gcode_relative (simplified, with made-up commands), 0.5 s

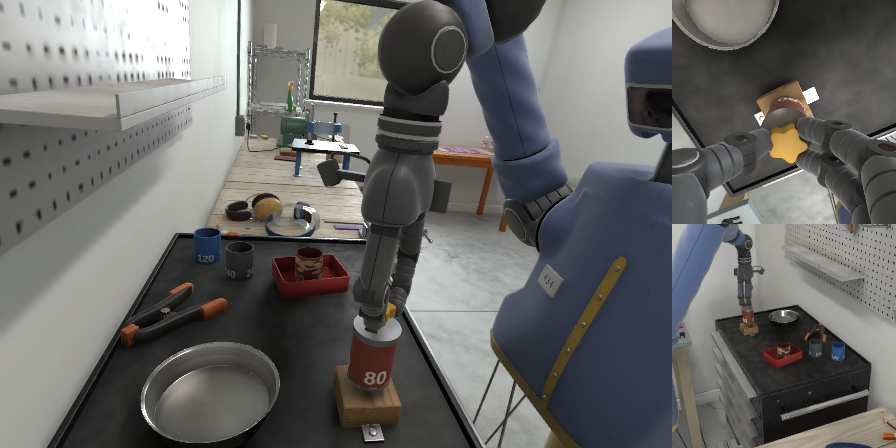R 562 175 150, 0 1 -100, -48 -88 -1, 20, tips 0 -21 176, 15 20 177, -15 21 178. Camera 685 535 385, -16 -92 -36, -99 13 10

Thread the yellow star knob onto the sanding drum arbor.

G91 G1 X0.2 Y-1.1 Z-0.1 A-0.3 B0.3 C-54.7 S4.7
